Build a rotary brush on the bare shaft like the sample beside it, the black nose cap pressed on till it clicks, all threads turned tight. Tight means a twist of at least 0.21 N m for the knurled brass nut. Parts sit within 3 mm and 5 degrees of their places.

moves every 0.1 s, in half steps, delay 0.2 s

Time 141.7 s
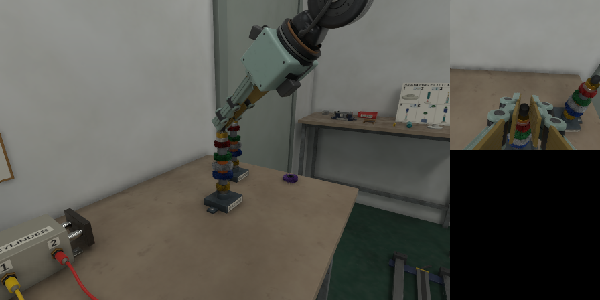C517 R499524401445565552569500573016e548357318

hold
hold
hold
hold
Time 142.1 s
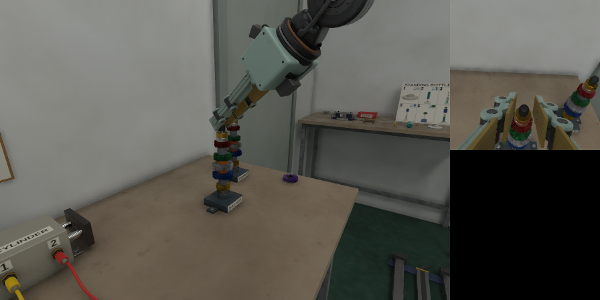C517 R499524401445564553570500572031e548357318

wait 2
R509490492500500500540
R521476478500500500540
R537456461500500500540
R552442449500500500540
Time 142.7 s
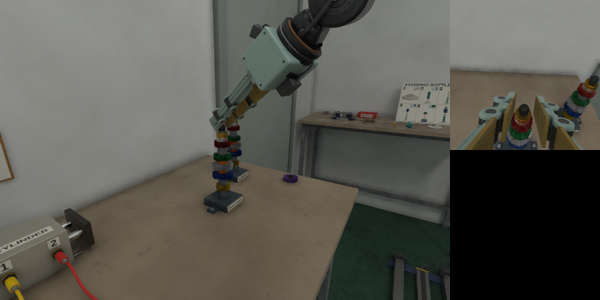C517 R499523400445564553569500572034e548356317

R560434443498498499537
R557438446
R543456460
R527472473
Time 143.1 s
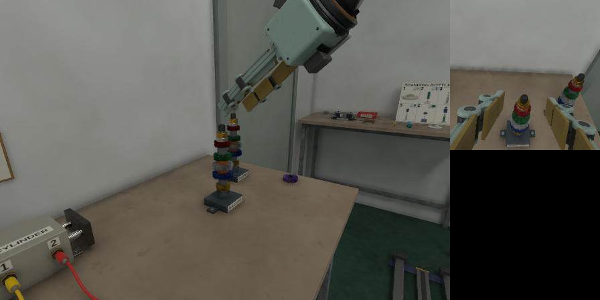C517 R510511390445564553569500572074e556347301

R512488489
R504498495500500500500
R502502501
hold
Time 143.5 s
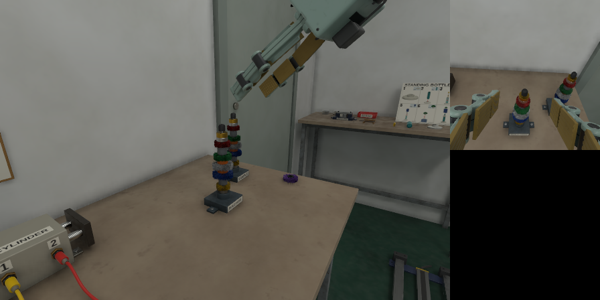C517 R516504383445565553569500572091e559341290

hold
hold
hold
hold
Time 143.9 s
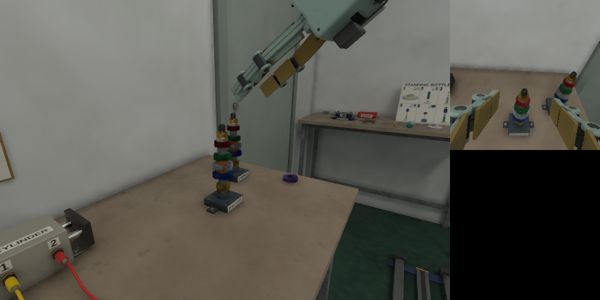C517 R517504383445564553569500572091e559342290

hold
hold
hold
hold
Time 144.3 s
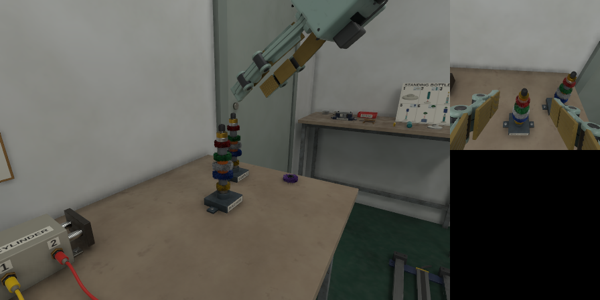C517 R517504383445565553569500572091e559342290

hold
hold
hold
hold
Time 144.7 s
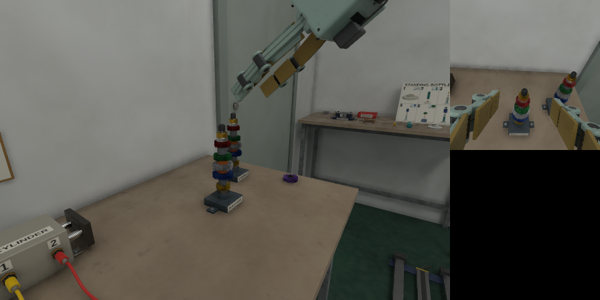C517 R517504383445565553569500572091e559342290

done
